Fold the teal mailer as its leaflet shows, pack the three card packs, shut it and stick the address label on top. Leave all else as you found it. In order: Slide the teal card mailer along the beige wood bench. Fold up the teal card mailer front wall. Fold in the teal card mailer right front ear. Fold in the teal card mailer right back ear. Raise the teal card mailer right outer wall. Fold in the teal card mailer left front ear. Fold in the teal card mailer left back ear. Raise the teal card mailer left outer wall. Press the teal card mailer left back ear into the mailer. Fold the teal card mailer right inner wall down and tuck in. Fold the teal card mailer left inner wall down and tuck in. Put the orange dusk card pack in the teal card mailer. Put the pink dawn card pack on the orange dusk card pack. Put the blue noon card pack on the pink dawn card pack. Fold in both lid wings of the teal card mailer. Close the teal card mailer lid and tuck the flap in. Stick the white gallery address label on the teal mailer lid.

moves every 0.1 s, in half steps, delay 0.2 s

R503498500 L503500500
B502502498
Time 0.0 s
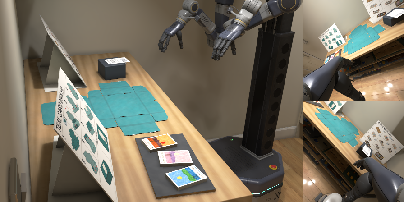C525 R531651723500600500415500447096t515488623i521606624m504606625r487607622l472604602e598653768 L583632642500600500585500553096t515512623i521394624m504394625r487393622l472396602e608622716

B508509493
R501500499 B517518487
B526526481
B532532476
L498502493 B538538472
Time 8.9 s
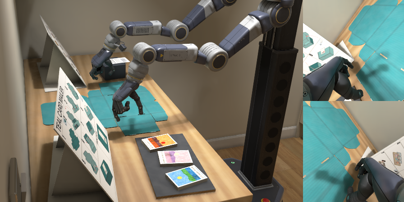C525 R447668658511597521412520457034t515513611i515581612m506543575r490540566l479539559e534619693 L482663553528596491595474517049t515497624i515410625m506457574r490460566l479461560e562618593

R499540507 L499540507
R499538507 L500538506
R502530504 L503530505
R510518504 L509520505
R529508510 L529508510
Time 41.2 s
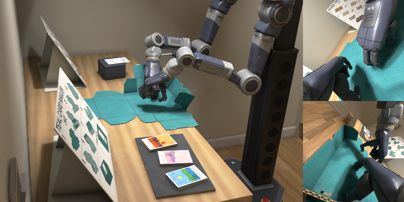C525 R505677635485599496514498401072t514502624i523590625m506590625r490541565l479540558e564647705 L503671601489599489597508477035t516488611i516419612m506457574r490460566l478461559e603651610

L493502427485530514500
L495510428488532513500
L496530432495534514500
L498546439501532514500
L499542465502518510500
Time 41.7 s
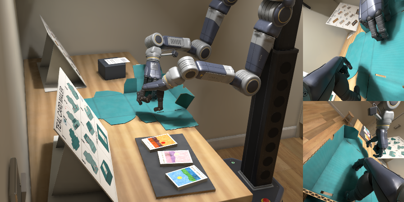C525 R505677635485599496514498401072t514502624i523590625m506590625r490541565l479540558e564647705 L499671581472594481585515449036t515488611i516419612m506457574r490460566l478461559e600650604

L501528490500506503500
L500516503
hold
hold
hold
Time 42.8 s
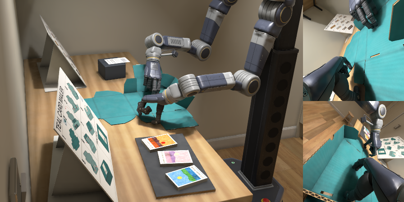C525 R505677635485599496514498401072t514502624i522590625m506590625r490541565l479540558e564647705 L498679575463592486575521437035t514488611i516419612m506457574r490460566l478461559e599649601

hold
Lt503500501
L500500506501500501500t503500500
L500494506504500504500
L500484506507500507500t504499500
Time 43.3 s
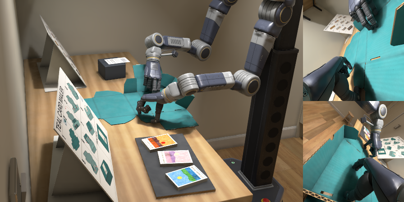C525 R505677635485599496514498401072t513502624i522590625m506590625r490541565l479540558e564647705 L497679576463592486575521437036t514488611i516419612m506457574r490460566l478461559e599649601

L499476507509500508500
L499470510508500509500t503498499
L498468514509500511500t503497499
L495466520510500509500
L494468522509500508500t503496498
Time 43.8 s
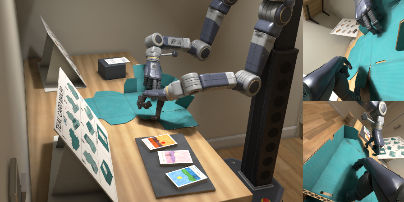C525 R505677635485599496514498401073t514502624i523589625m506590625r490541565l479540558e564647705 L497673577456589492573530438037t515490612i516419612m506457574r490460566l478461559e600649602

L499482507500500500500
L504502487492500491500
L503538479488500484500
L503568481485500481500t498501501
L504550490489500488500
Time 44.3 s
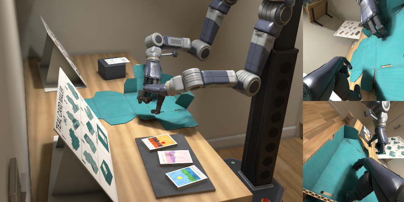C525 R505677635485599496514498401072t514502624i523590625m506590625r490541565l479540558e564647705 L497669576456589492573530438033t518486610i516419612m506457574r490460566l478461559e599649601

L501516499t498502501
Lt499501500
hold
hold
hold
hold
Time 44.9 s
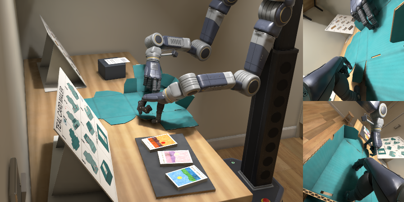C525 R505677635485599496514498401072t514502624i523590625m506590625r490541565l479540558e564647705 L498678574463592487575521437035t515488611i516419612m506457574r490460566l478461559e599648601

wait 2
L498504509
L494508516
L493506520
L493498523
L490476529503500503500
L488458535506500505500
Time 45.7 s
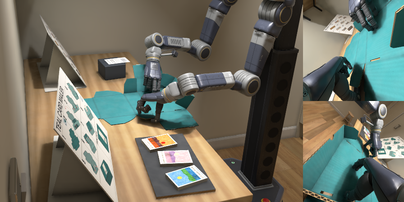C525 R505677635485599496514498401072t514502624i523590625m506590625r490541565l479540558e564647705 L497679578463592487575521437035t515488611i516419612m506457574r490460566l478461559e599649601

L487454542506500508500
L486460549509500511500
L483472555509500511500
L483488558508500509500
L482506559
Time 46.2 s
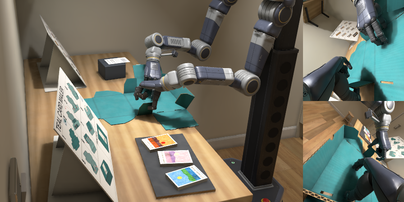C525 R505677635485599496514498401072t514502624i523590625m506590625r490541565l479540558e564647705 L494668589456590492573530439036t515488611i516419612m506457574r490460566l478461559e600649604

L482520556
L484538548499500499500
L486546536497500495500t501499500
L491530522
L499504504499500499500
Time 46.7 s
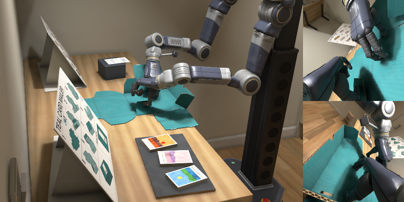C525 R505677635485599496514498401072t514502624i523590625m506590625r490541565l479540558e564647705 L489673604455589494572533439035t515488611i516419612m506457574r490460566l478461559e601650607

L506472484498500496500
L511442467501500493500
L525432458502494491500
L540438452504486493500
L558452453505478497500t500501500
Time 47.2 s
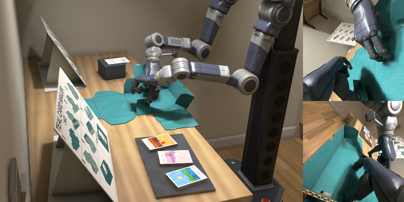C525 R505677635485599496514498401072t514502624i523590625m506590625r490541565l479540558e564647705 L491667601459591493574529439035t515487611i516419612m506457574r490460566l478461559e599650606

L571468454506470503500
L577484462506468505500
L578496467507468507500
L576500472507468507500
L578504473506468508500
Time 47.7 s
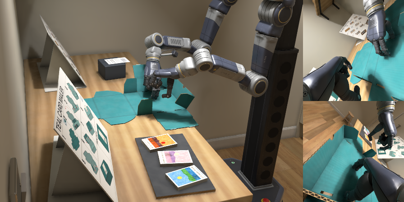C525 R505677635485599496514498401072t514502624i523590625m506590625r490541565l479540558e564647705 L509657589460591488586533461035t515488611i516419612m506457574r490460566l478461559e610653610

L576506475506468508500
L576508475508468509500
L575520476506468511500
L574534480503468511500
L569552486501470511500
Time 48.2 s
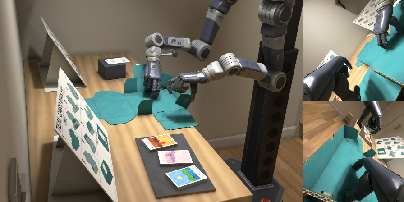C525 R505677635485599496514498401072t514502624i523590625m506590625r490541565l479540558e564647705 L531658581457588482590543492036t515488611i516419612m506457574r490460566l478461559e633653623

L562562491501474511500
L538542494500484506500
L511514497
hold
hold
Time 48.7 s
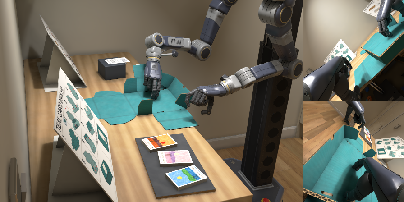C525 R505677635485599496514498401072t513502624i522590625m506590625r490541565l479540558e564647705 L546669577454585473586550512036t515488611i516419612m506457574r490460566l478461559e655643636

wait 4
L497502500
hold
hold
L497500500
hold
L497504500
L496520499
L494538497
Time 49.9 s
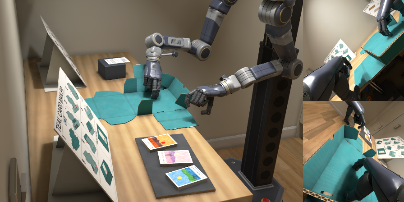C525 R505677635485599496514498401072t513502624i522590625m506590625r490541565l479540558e564647705 L546670578454585473586550512036t515488611i516419612m506457574r490460566l478461559e654643636

L491546498
L489546498
L481536494
L471522490
L464504489499500499500
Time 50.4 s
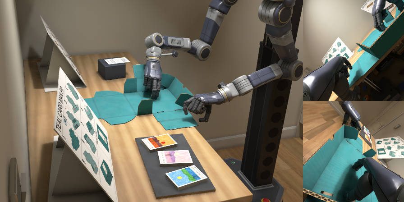C525 R505677635485599496514498401072t513502624i522590625m506590625r490541565l479540558e564647705 L544679577454585473586550512036t515488611i516419612m506457574r490460566l478461559e655644633

L464484492497504497500
L475458501492512491500
L488440511488518484500
L494440519488524484500
L494450524491530489500t499499500
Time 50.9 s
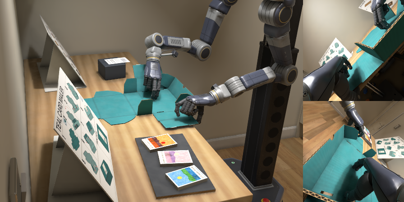C525 R505677635485599496514498401072t513502624i522590625m506590625r490541565l479540558e564647705 L536677575456585472588547506036t516488611i516419612m506457574r490460566l478461559e647648630

L493458529493534493500
L493462532494534495500
L491468535497534495500
L489470539497536495500
L487472542500536494500
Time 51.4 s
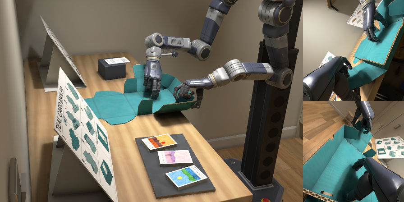C525 R505677635485599496514498401072t513502624i522590625m506590625r490541565l479540558e564647705 L535664582457587476590538477036t515488611i516419612m506457574r490460566l478461559e641651626

L484476545501534493500
L483480549500534492500t500499499
L479480554501534490500
L475478555499530489500
L474470550496524486500t500498499
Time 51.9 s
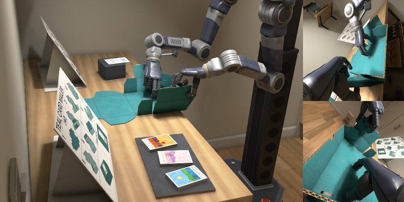C525 R505677635485599496514498401072t513502624i522590625m506590625r490541565l479540558e564647705 L532656595456589489579532447036t515488611i516419612m506457574r490460566l478461559e629653620

L483442517499514486500
L492424482504502487500
L497448479504498490500
L500484492
Lt500501501
